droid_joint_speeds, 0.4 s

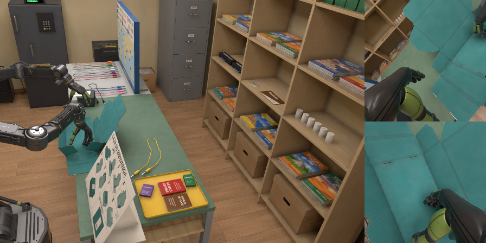R joints 75 20 -81 77 71 -82 28, 508 -65 887, -42 -23 -88, 78 41 -47, 75, tips 15 0 125, 21 88 126, 4 91 125, -12 95 122, -27 95 107. L joints 66 54 -62 97 68 -68 18, 546 254 963, -6 1 -100, -93 36 6, 96, tips 15 12 123, 21 -105 125, 4 -106 125, -12 -107 121, -28 -103 103. Torso joints 430. Base. Camera 480 -1515 1899, 35 78 -52, 93 -36 7

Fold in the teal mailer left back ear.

[0.00, 0.00, 0.00, -0.01, 0.00, 0.00, 0.00, 0.05, 0.000, 0.000, 0.000, 0.000, 0.013, -0.005, 0.000, 0.007, -0.002, 0.000, 0.000, 0.000, 0.000, 0.000, 0.000, -0.18, -0.20, 0.02, -0.46, 0.17, 0.32, -0.32, 0.00, 0.000, 0.000, 0.000, 0.000, 0.000, 0.000, 0.000, 0.000, 0.000, 0.000, 0.000, 0.000, 0.000, 0.000, 0.000, 0.000, 0.000, 0.000, 0.000]
